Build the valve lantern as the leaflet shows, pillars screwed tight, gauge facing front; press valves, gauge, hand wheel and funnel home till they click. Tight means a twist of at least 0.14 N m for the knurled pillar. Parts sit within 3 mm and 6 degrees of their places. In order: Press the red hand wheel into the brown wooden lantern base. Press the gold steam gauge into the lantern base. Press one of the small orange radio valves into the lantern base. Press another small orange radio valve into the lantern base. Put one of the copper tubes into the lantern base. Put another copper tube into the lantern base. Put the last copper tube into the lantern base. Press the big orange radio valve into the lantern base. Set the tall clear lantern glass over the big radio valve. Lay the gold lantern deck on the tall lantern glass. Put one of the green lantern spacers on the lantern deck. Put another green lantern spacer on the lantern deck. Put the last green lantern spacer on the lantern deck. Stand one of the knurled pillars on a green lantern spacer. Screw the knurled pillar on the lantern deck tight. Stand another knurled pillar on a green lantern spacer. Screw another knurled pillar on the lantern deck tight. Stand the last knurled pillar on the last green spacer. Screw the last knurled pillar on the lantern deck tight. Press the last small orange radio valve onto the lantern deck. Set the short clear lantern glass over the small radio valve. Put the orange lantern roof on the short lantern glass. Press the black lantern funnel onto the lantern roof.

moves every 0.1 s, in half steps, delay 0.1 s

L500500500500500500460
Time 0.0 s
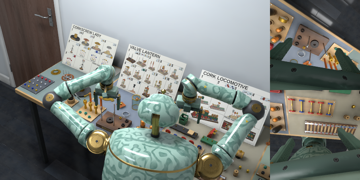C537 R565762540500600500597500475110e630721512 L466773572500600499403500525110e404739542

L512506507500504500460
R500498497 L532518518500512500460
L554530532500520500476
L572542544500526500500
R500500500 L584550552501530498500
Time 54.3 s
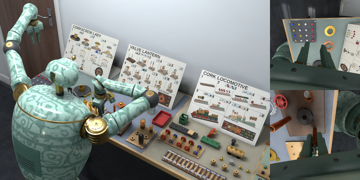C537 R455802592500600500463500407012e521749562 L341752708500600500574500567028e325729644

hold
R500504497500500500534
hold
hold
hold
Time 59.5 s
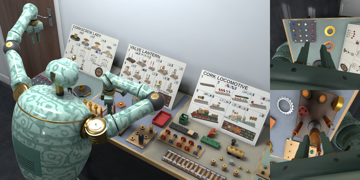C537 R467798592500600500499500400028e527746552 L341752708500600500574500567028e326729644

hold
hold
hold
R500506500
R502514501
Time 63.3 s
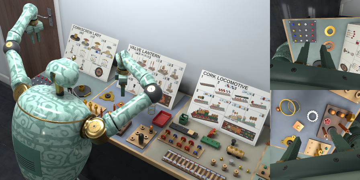C537 R490776615499600499500499400074e523732551 L341752708500600500574500567028e325729644

R574558574
R564572563
R548574545
R525568523
R509550508
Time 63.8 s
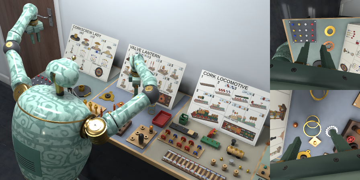C537 R504793630499600499500499400074e521741559 L341752708500600500574500567028e325729644

R503524500
R501506498
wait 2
R498500499
R498502499
R499516502
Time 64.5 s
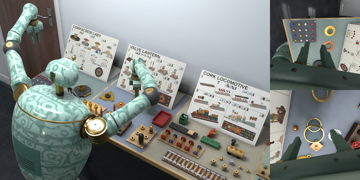C537 R505797630500600500500500400074e522743559 L341752708500600500574500567028e325729644

R500532503
R500540503
R500538500
R498522499
hold
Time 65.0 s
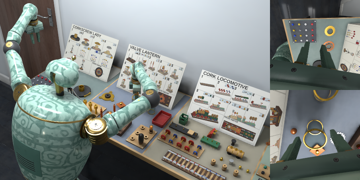C537 R505806631500600500500500400074e522748560 L341752708500600500574500567028e326729644

hold
hold
R500500497500498500476
hold
hold
hold
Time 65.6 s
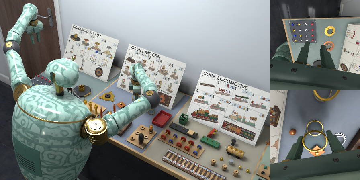C537 R504806631500600500501500400053e522748560 L341752708500600500574500567028e325729644

R500484500
R500460500500500500496
R494434495
R486412486
R473402470500502500500
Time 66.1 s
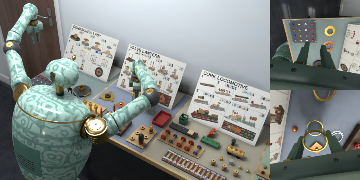C537 R504796630500600500501500400053e521740559 L341752708500600500574500567028e325729644

R457406452
R445414441
R439418436e499458473
R435426431e501466470
R430438424497502500500
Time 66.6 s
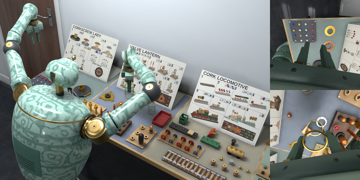C537 R490771616500600501500501400053e521728550 L341752708500600500574500567028e326729644

R424460419
R419482415499502502500
R427512422
R444548439
R464568462
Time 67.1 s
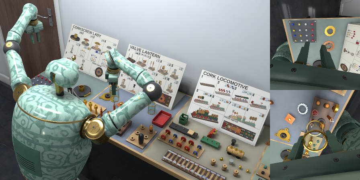C537 R470767595501600501499501400053e523728547 L341752707500600500574500567028e326729644

R483566483
R494546495
R498520499
hold
hold
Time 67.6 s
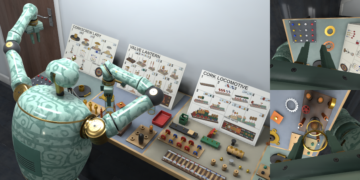C537 R467779592500600500499500400053e525734549 L341752708500600500574500567028e326729644

R497520497
R497542497
R498554499
R498556499
R498550499
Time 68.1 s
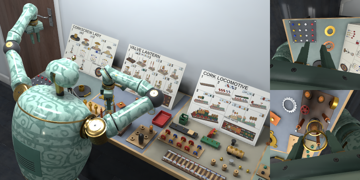C537 R467789592500600500499500400053e526740551 L341752708500600500574500567028e326729644

R500540497
R501528498
R500518500
R498514499
R500512497
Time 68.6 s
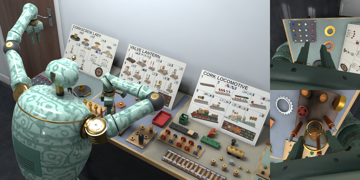C537 R467798592500600500499500400053e527745552 L341752708500600500574500567028e326729644

R500508497
hold
hold
R498500499500500500511
hold
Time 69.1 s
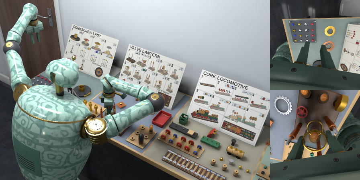C537 R467800592500600500499500400055e527745552 L341752708500600500574500567028e326729644

hold
hold
R500484497
R500460497
R499432504500502500500
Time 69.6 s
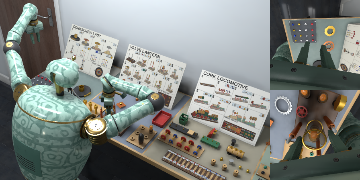C537 R467796592500600500499500400064e527743551 L341752708500600500574500567028e326729644

R499410514500506500500
R494428542500516500500
R486478579500530500500
R485520607498540499500
R485542612500542500500
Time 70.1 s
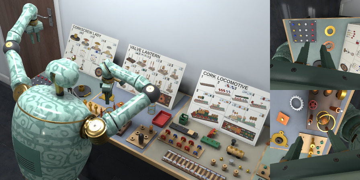C537 R465784608500600499478499403064e518736560 L341752708500600500574500567028e325729644

R485548609503542500500
R485548609503542500500
R484548611501542498500
R484550611501542498500
R486554605504540498500
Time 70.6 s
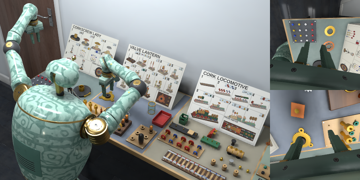C537 R460797638500600498441498419064e501744579 L341752708500600500574500567028e325729644

R486560595504536498500
R490562572504526498500
R495562540504514498500
R499548517503506500500
R499524504503502500500
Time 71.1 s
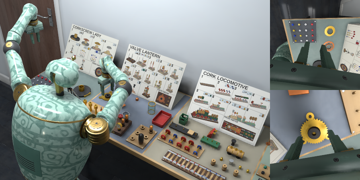C537 R459813655500600499426499433064e486755588 L341752708500600500574500567028e326729644

hold
hold
hold
R500520500
R500538503
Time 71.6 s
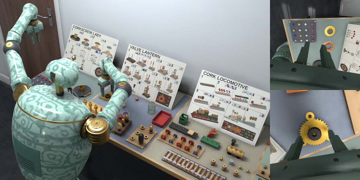C537 R458815655500600500426500433064e486757588 L341752708500600500574500567028e326729644

R500528503
R500508500
hold
hold
R500500500500500500460
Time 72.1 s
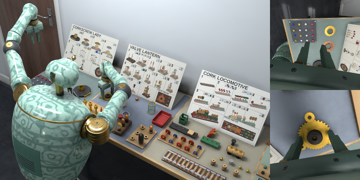C537 R458819655500600500426500433064e486759588 L341752708500600500574500567028e326729644

R500500500500500500460
R500498497500500500460
R500498497500500500490
R500494500500500500490
R500472500500500500490e501492498
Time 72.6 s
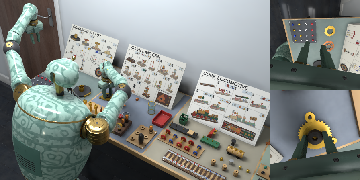C537 R458819655500600500426500433037e486759588 L341752708500600500574500567028e326729644

R500446497
R503420484500502500500
R504404467500504500500
R507406441500504500500
R511416418500506500500
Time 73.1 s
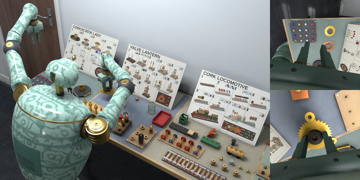C537 R459798648500600501424501435037e493747584 L341752708500600500574500567028e326729644

R512422406499508502500
R513426402497510500500
R512432398497510500500
R513440394497510500500
R515458388497510500500e556490442
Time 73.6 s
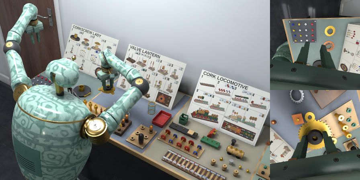C537 R463779622500600501419501442037e511735568 L341752708500600500574500567028e326729644

R516476383497510500500e557506441
R516494383497510500500e555508437
R514506392497510500500
R510526425
R506542458497502500500
